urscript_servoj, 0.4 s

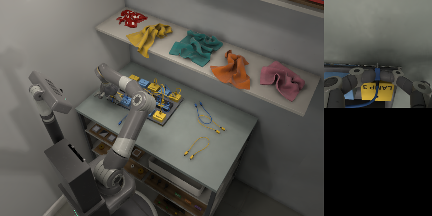R joints -6 52 78 93 -86 92 -41, 423 468 23, 12 3 -99, -27 96 0, 5, tips 0 -16 156, 30 125 156, 0 12 159, -30 108 170. Torso joints 532. Base. Camera -233 -691 1381, 46 48 -74, 73 -69 0
servoj([-0.0992, 0.9048, 1.3622, 1.6273, -1.5040, 1.6049, -0.7104])
rq_move(247)
set_thumb([0.000, -0.016, 0.156])
set_index([0.030, 0.125, 0.156])
set_middle([0.000, 0.012, 0.159])
set_ring([-0.030, 0.108, 0.170])
set_torso([0.532])
set_base([0.000, 0.000, 0.0000])

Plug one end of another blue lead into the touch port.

servoj([-0.0976, 0.8974, 1.3662, 1.6252, -1.4979, 1.6107, -0.7161])
rq_move(255)
set_thumb([0.000, -0.004, 0.150])
set_middle([0.000, -0.009, 0.146])
set_ring([-0.030, 0.112, 0.167])
set_base([0.000, 0.000, -0.0002])
